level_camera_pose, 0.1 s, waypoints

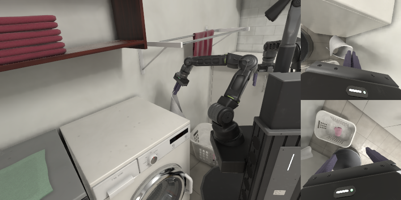R 778 479 1102, 0 100 0, 99 0 -11, 110. L 135 491 1119, -40 90 16, -47 -36 81, 4. Camera 1377, -4 43 90, 99 10 0
R694620525500600500599500489110 L534623530460590516453464581004

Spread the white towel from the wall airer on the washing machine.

L535623529458589518443459571007
